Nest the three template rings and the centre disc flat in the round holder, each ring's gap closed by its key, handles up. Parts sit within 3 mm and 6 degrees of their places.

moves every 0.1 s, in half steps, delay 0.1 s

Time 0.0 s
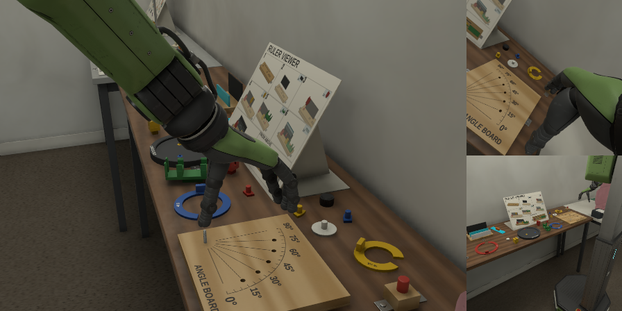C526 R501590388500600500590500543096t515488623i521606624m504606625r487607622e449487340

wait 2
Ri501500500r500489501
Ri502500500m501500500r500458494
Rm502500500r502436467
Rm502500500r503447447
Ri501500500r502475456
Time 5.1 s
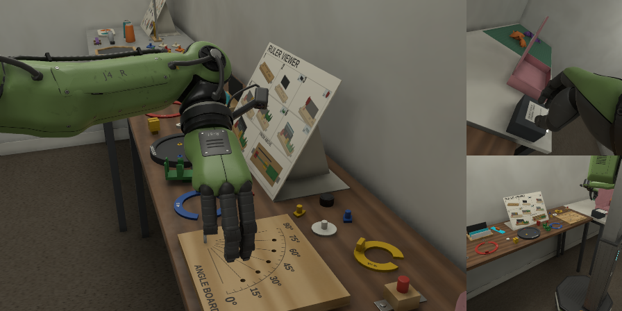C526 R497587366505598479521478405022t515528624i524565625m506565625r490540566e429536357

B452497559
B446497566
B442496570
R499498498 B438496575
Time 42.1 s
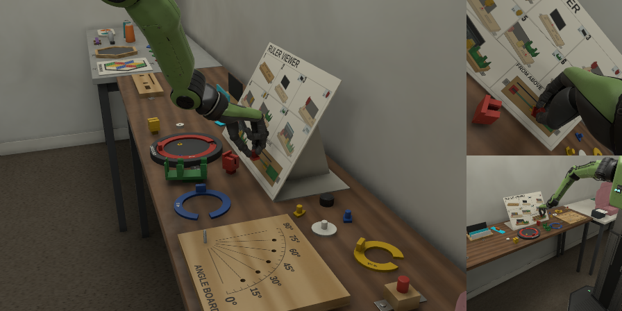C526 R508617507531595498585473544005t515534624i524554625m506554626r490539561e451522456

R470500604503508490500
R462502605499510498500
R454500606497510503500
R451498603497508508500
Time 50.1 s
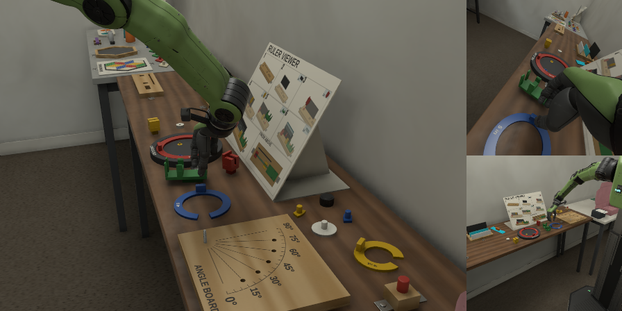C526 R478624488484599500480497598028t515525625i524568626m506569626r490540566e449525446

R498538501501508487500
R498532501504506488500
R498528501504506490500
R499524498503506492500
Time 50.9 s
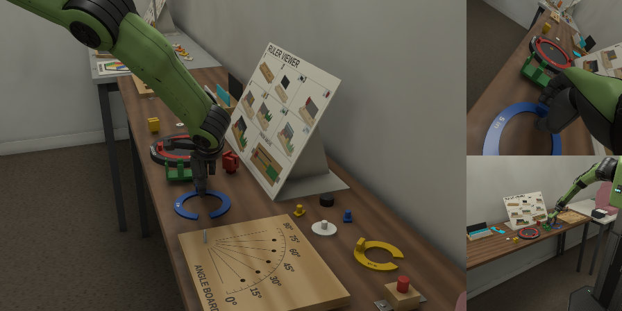C526 R478635488497600504487496599030t515524624i524569626m506569626r490540566e446531442

Rt500504500i500495499m500495499
Rt500505500i500494499m500494499
Rt500505500i500494500m500494500
Rt500504500i500496500m500495500
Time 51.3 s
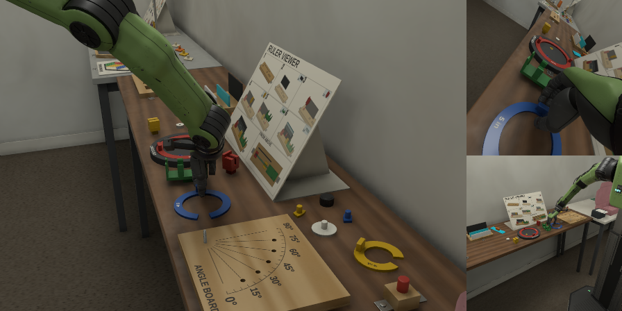C526 R478635488497600504487496599022t515527624i524565625m506565625r490540566e446531442

Rt500504500i500496500m500495500
Rt500504500i500495500m500495500
Rt500504500i500496500m500495500
Rt500504500i500496500m500495500
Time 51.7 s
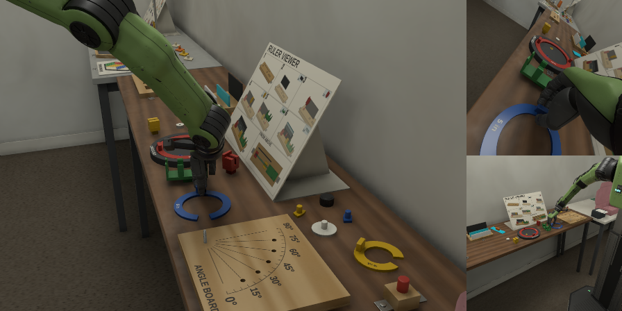C526 R478635488497600504487496599012t515532624i524560625m506559625r490540566e446531442

Rt500504500i500495500m500494500
Rt500504500m500499500
Rt500499500
Rt500508498i499498499m500496498
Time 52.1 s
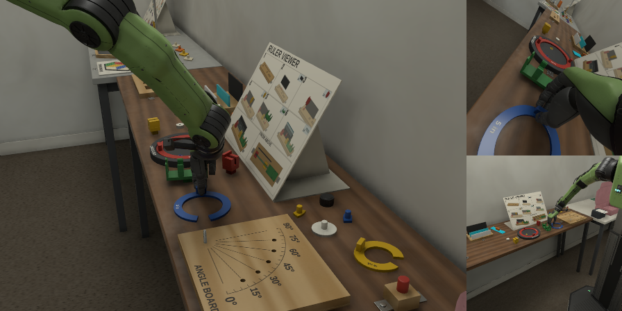C526 R478634488497600504487496599007t515534625i524556626m506556626r490540566e446531442

Rt501514495i498495497m499492496r500500497
Rt502519493i498493497m499491496
R498496501498498501500
R500480500496494506500i499492497m500491496r500500497
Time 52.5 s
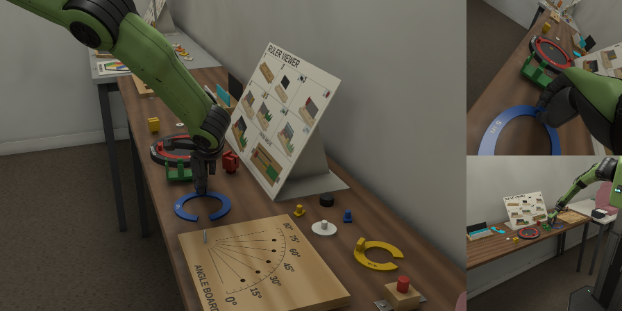C526 R478635488497600504487496599005t515536624i523556625m506555625r490540563e446531442

R503460501494492513500
R513446501490500519500r500500497
R527440502487508522500
R542438509486520519500t501517494r500501497
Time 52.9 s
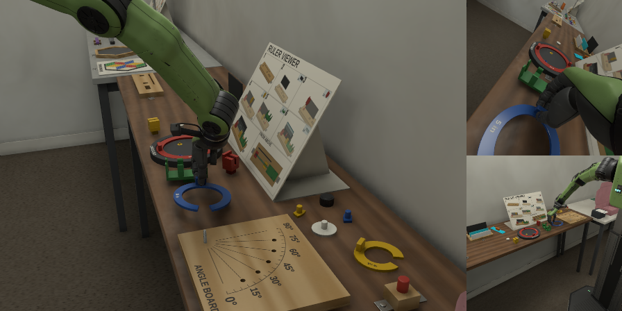C526 R480626489487599498486500599005t516535624i524556625m507555625r490540560e450524447

R554444511486528514500
R555456508486534508500
R553470503489536504500m498491496r500501498
R549476500492538501500
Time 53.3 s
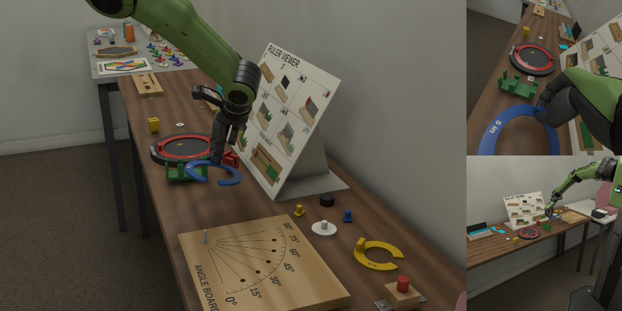C526 R490615490476597492507510599005t516535624i524555625m507555625r490541558e452519453

R548480496492538501500
R546480497492536501500r500502499
R543480496494532500500
R540480497494530500500
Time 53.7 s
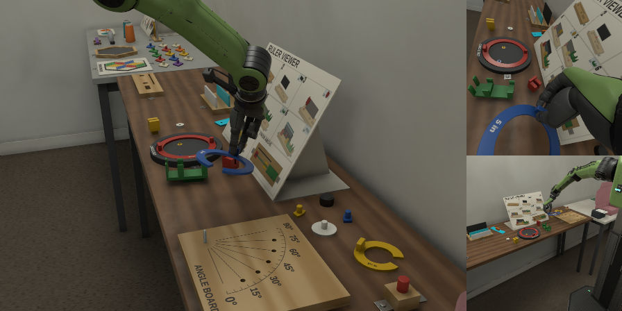C526 R501610490473596494533516593005t515535624i524556625m506555625r490543556e452518454

R535482495496526500500
R526486494496522500500
R520488496497518499500
R511492500
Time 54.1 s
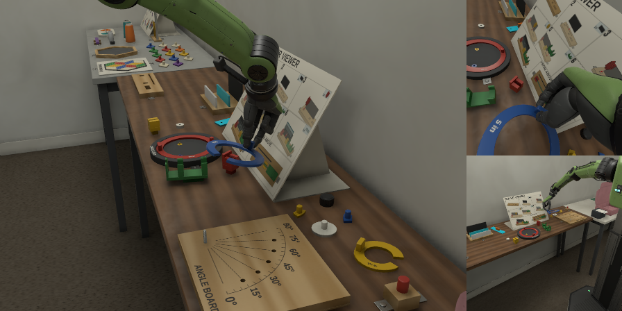C526 R507607489472596495550519584005t515535624i524556625m506555625r490543555e453516456

R503498501500502500500
R500500500
hold
Rr500499503
hold
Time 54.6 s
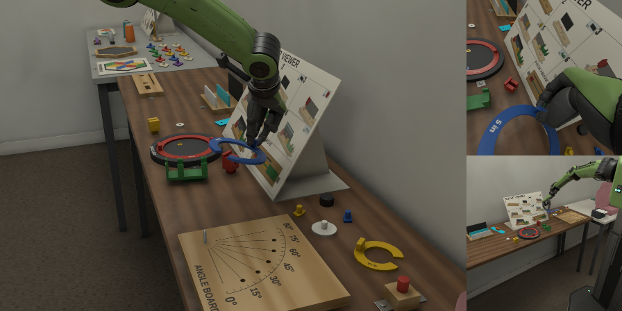C526 R508606489472596496552519583005t515535624i524556625m506555625r490543556e453516456

hold
Rr500499502
Rr500498501
hold
Rr500498501
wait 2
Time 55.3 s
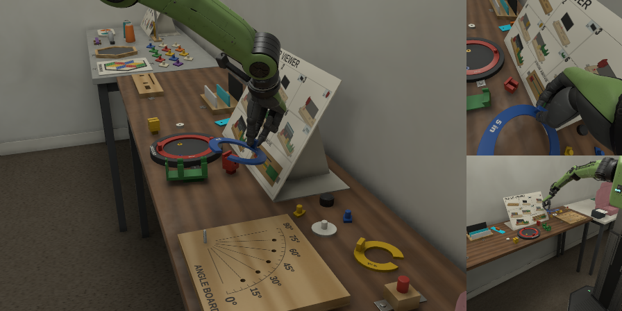C526 R508606489472596496552519583005t515535624i524556625m506555625r490540560e453516456

hold
R500510500502498495500
R501520502506496489500
R501516502
hold
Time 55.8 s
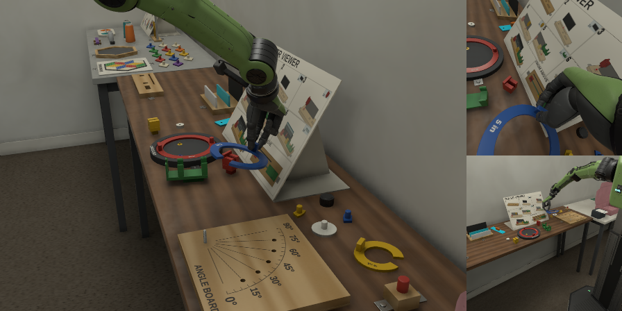C526 R509609489477597498551514585005t515535624i524556625m506555625r490540560e452519454

hold
hold
B500500504
B500500514
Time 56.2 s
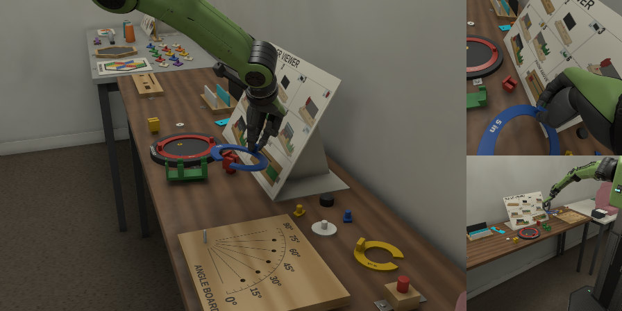C526 R509609489477597498551514585005t515535624i524556625m506555625r490540560e452519454

B500500530
R497500503500498500500 B500500546
R496500506 B500500558
B500500566
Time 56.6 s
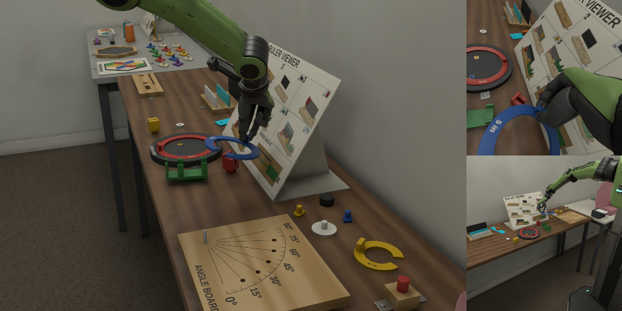C526 R501609511477597496540513591005t515535624i524556625m506555625r490540560e449519469

R499498503 B500500570
B500500571
B500500568
B500500562
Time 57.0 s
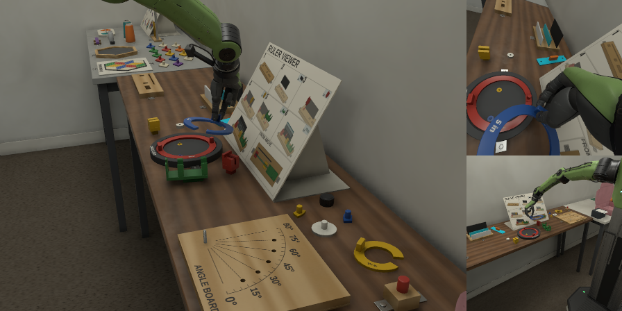C526 R481609546479597491520514597005t515535624i524556625m506555625r490540560e440519494

B500500552
B500500539
R503500497 B500500524
hold
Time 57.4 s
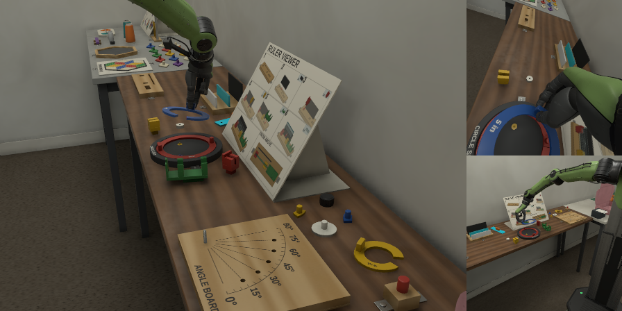C526 R466609564480597488507514599005t515535624i524556625m506555625r490540560e432519507

R504500494
hold
R500498500
hold
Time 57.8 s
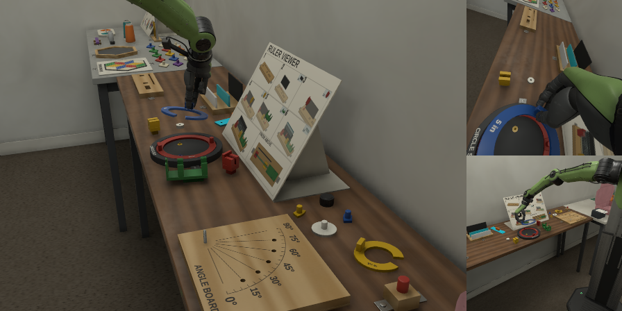C526 R467609564480597488507513599005t515535624i524556625m506555625r490540560e432519507

hold
hold
R500500500
R500510500500502496500
R498524501503504490500
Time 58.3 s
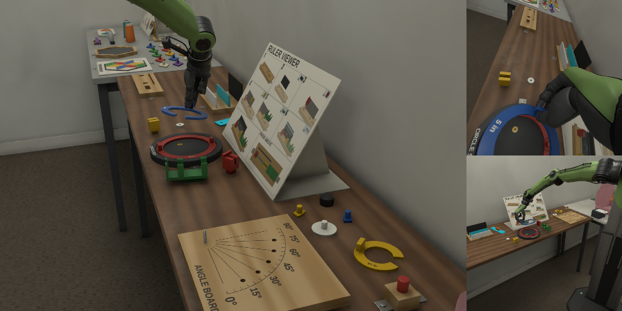C526 R467609564480597488508513599005t515535624i524556625m506555625r490540560e432519507

R499538498503508486500
R499548498504514483500
R500550496506516483500
R502548493509514486500
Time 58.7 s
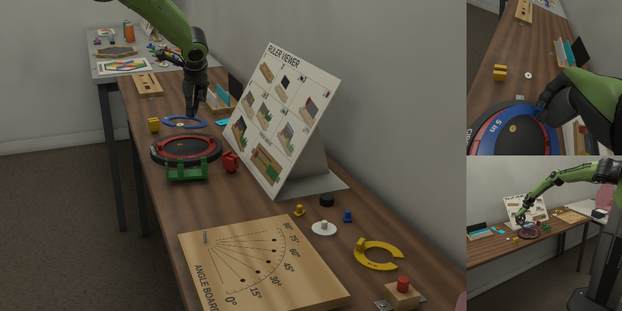C526 R467618564490599492517509598005t515535624i524556625m506555625r490540560e432521504

R502542495511508489500
R500534496510504492500
R501528497509502494500
R499524498507500495500
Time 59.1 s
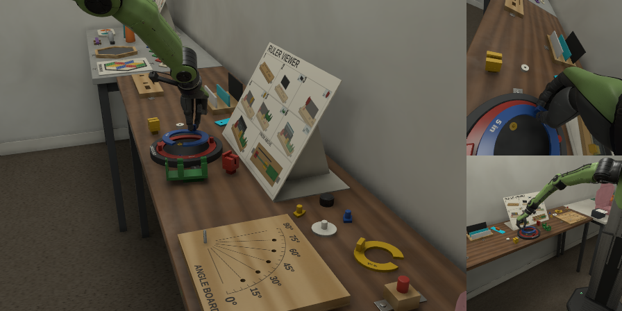C526 R468627563498600500523501597005t515535624i524556625m506555625r490540560e431530499

R497518499505500496500
R497514499504500499500
R497510499504500499500
R499508498
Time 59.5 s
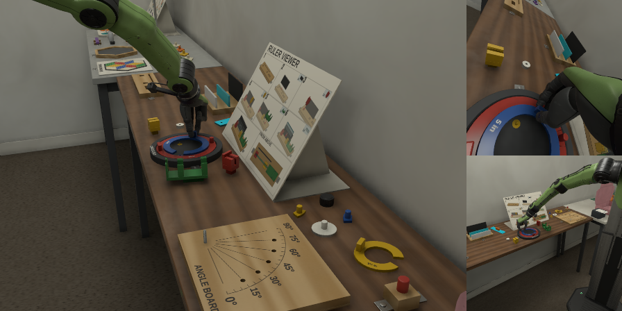C526 R468631563500600504523497597005t515535624i524556625m506555625r490540560e430534498

hold
hold
Rt501513496i499494498m500493497r500499501
Rt500504499i500498499m500498499
Rt500499500i500501500m500501500r500501500
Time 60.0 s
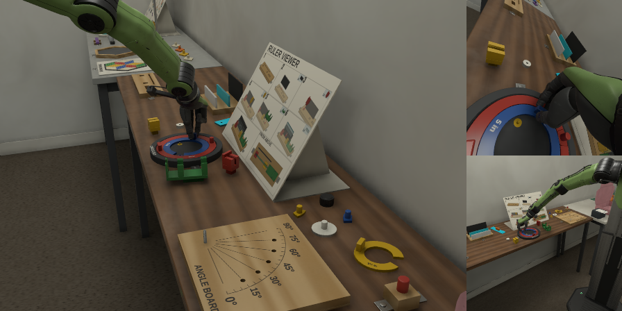C526 R468632563500600504523496597005t515535624i524556625m506555626r490539561e429535498

Rt500498500i500502500m500502500r500501499
Rt500497500i500504500m500503500
Rt500497500i500504500m500504500
hold
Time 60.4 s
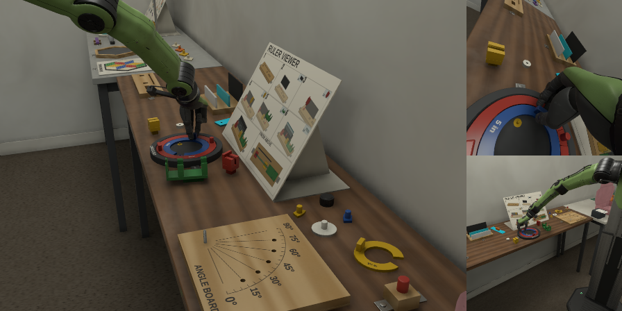C526 R468632563500600504523496597011t515532624i524558625m506557626r490540560e429535498

Rt500499500i500502500m500504500r500500503
R500498500t500501500i500502500r500500504
R502486499496498501500t500501500r500500505
R500472500493498505500
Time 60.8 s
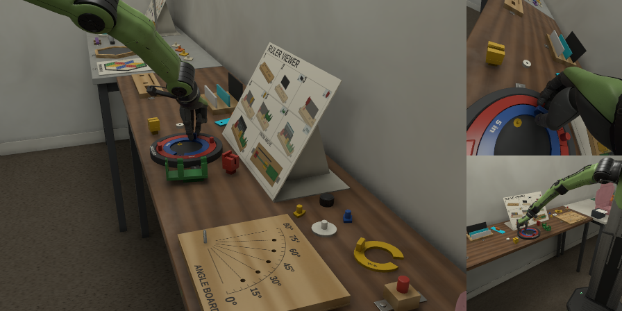C526 R468631563500600504522496597016t515531624i524562625m506562626r490540563e430533498

R497466519494500502500
R492464540r500500501
R483466556503504497500
R473472567507506495500
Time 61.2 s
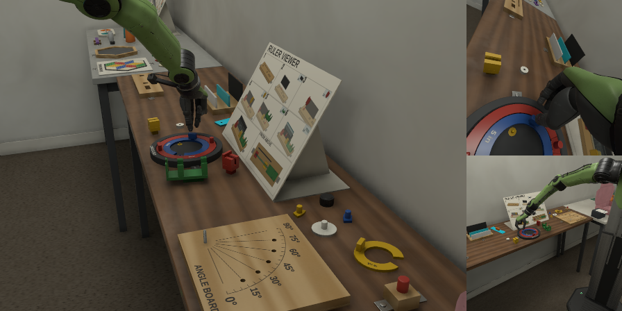C526 R467624568499600501522499597016t515531624i524562625m506562626r490540565e431526503

R453482572510510492500
R436490573513512490500
R421492566515516490500
R411492557515518490500
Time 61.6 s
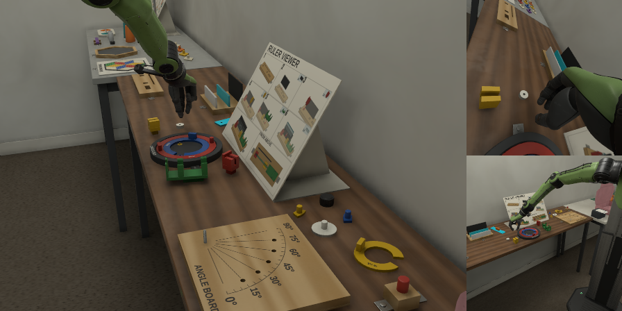C526 R456621584506599509530490595016t515531624i524562625m506562626r490540566e430523508

R404494545515518490500
R401494533513520490500
R397490523512520493500
R395486518509522494500
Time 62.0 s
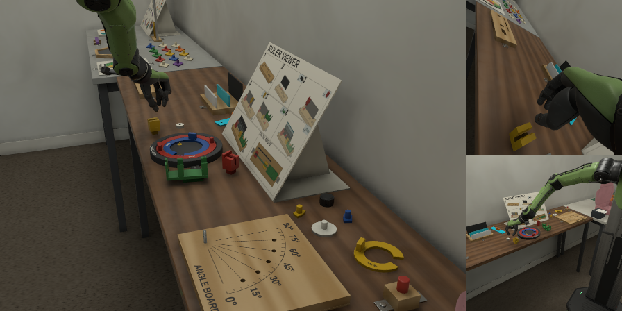C526 R435619593515597518542477588016t515531624i524562625m506562626r490540566e428530508

R396478513507524495500
R397470511504524499500
R405466510500522500500
R412462507498520501500
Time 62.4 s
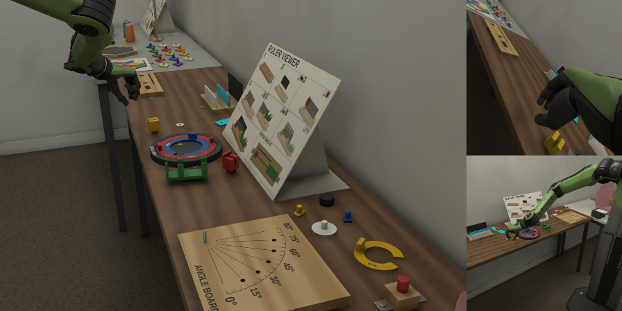C526 R412614596520596519556473578016t515531624i524562625m506562626r490540566e420543508

R424462504496518501500
R438464501495516504500
R449468501495514504500
R460472501497510503500
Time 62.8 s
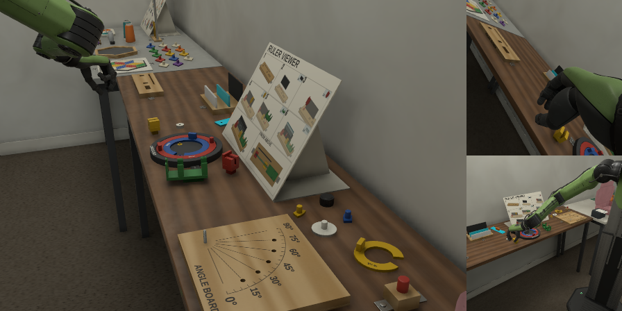C526 R397605596520597514566476571016t515531624i524562625m506562626r490540566e412552512

R477484501
hold
hold
hold
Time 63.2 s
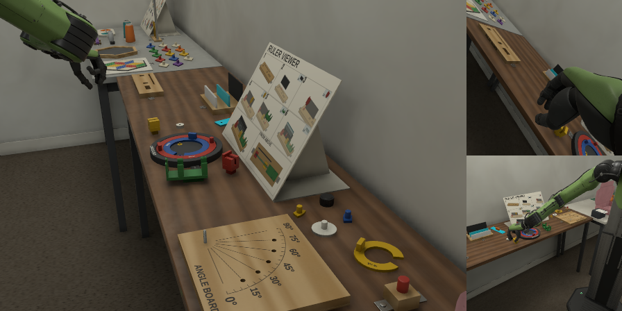C526 R393602597520597512569477569016t515531624i524562625m506562626r490540566e410553513

hold
hold
B493500504
B482500510
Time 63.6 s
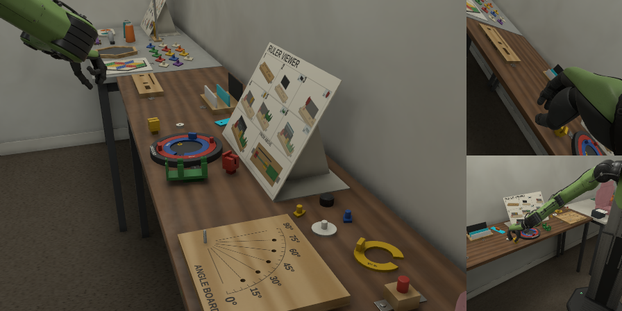C526 R393603596520597512568477569016t515531624i524562625m506562626r490540566e410553512

B468500517
B457499523
R502496493500500500500 B448499529
B441498532
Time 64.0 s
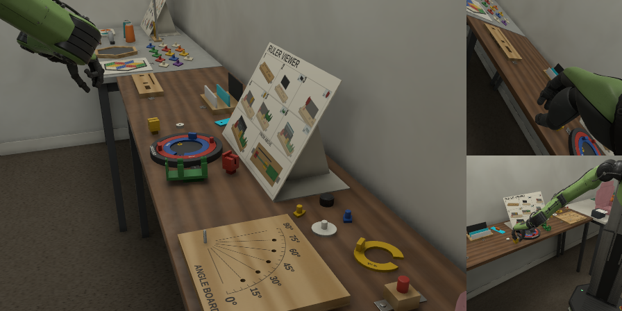C526 R392603586519597513564477574016t515531624i524562625m506562626r490540566e415553503

B438498534
B437498533
B440498531
B445498529
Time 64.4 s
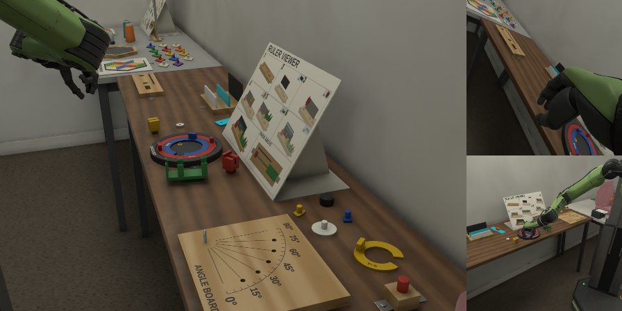C526 R393602569517597515556478580016t515531624i524562625m506562626r490540566e424553490

B453499525
B462499519
B475499514
R499502503 B488500507
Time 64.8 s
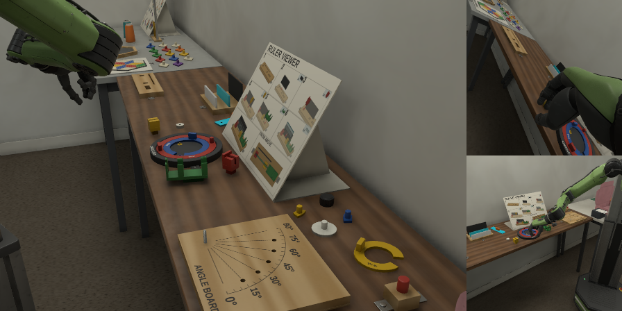C526 R395602559516597517551477583016t515531624i524562625m506562626r490540566e430553482

B497500497
B501500489
B501500480
B500500472
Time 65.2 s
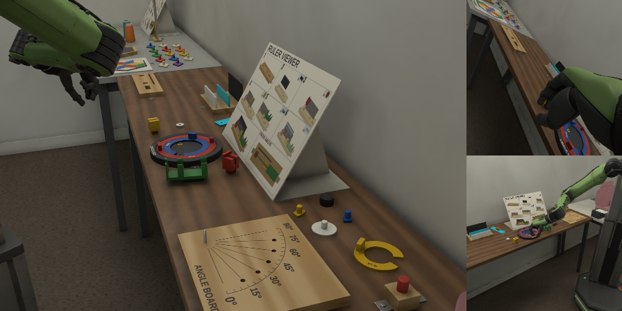C526 R399603559517597516553477582016t515531624i524562625m506562626r490540566e433553480

B500500463
B500500454
R500500500500502500500 B500500446
R502500499 B500500440
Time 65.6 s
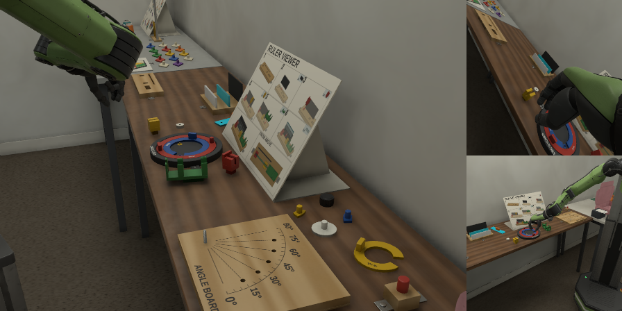C526 R422603553519597513564477574016t515531624i524562625m506562626r490540566e445553471

B500500434
B500500429
B500500425
R500500500 B500500422
